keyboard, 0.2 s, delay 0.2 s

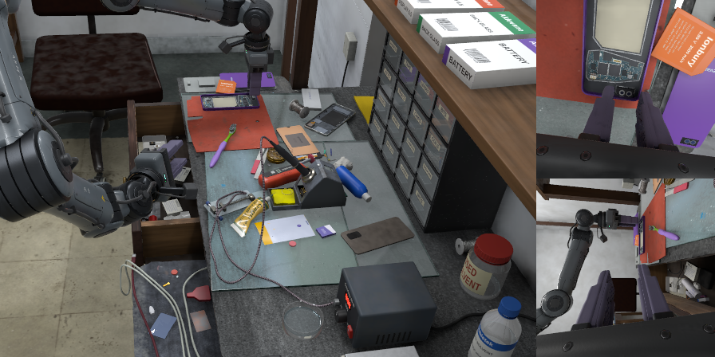R -138 767 1071, 31 12 94, 21 96 -19, 30. L 19 864 1538, 0 100 1, -17 -1 98, 28. Base. Camera 902, 4 61 79, 100 -7 0

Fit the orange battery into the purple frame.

L> a33 r3 w19 i3 e6 j1 z40
